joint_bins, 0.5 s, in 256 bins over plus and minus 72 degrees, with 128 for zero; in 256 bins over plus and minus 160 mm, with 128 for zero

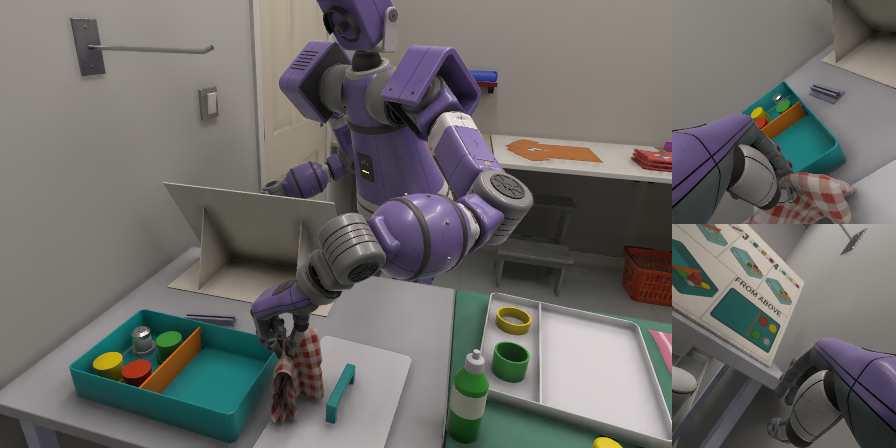R joints -24 12 27 105 -58 41 74, 280 -304 813, 61 22 -76, 72 26 65, 22, tips 15 28 124, 23 66 125, 6 66 125, -10 40 66. L joints 58 60 -34 79 95 -70 -54, 505 350 944, 0 0 -100, -55 83 0, 0, tips 15 -38 125, 23 -51 125, 7 -50 127, -10 -43 56. Torso joints 483. Base. Camera 783 827 1388, -56 -72 -40, -79 61 2

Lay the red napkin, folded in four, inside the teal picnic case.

128 128 128 128 128 128 128 60 128 128 128 128 128 128 128 128 128 128 128 128 133 109 124 115 118 136 128 0 128 128 128 128 128 128 128 128 128 128 128 128 128 128 128 128
